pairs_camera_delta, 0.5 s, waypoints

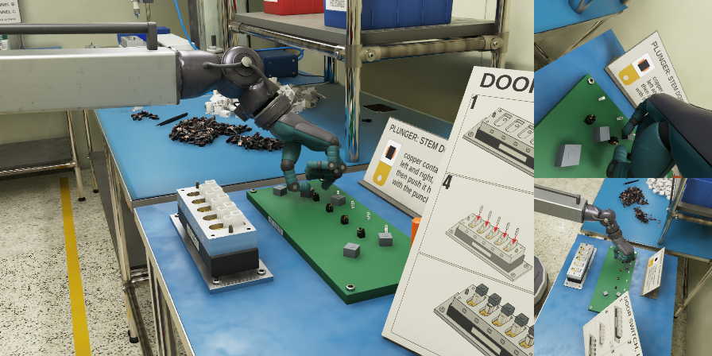R 81 25 934, 11 99 0, 98 -11 19, 4, tips 18 31 104, 18 64 105, 6 36 87, -9 31 78, -18 32 70. Base. Camera 368, -4 -94 -34

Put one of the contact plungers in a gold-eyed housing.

position x=+1 y=+12 z=+3 rotation rx=+0.1 ry=+1.0 rz=+0.4 grip=-2 thumb thumb_x=+0 thumb_y=+2 thumb_z=+0 index index_x=+0 index_y=-2 index_z=-1 middle middle_x=+0 middle_y=+0 middle_z=+0 ring ring_x=+0 ring_y=-1 ring_z=-1 little little_x=+0 little_y=+0 little_z=+0 | base forward=+0 left=+0 turn_left=+0.0
